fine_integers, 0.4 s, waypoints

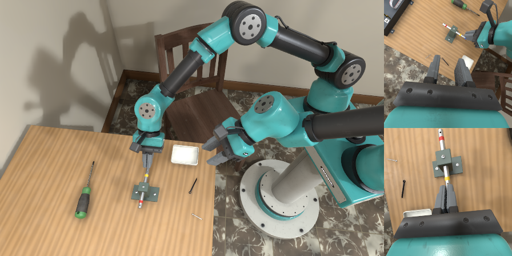R 803 -58 85, 23 58 -78, 93 -36 1, 2. L 633 46 263, 70 0 -71, 0 -100 0, 34. Camera 789 299 824, -19 -51 -84, -96 27 5
80301,-5839,8510,-21959,-15090,-7670,223,63277,4574,26350,-29056,-36,-11865,3370

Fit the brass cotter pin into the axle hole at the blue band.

80289,-5819,8524,-21958,-15090,-7670,1823,63800,5169,25009,-28747,-2280,-11493,3369
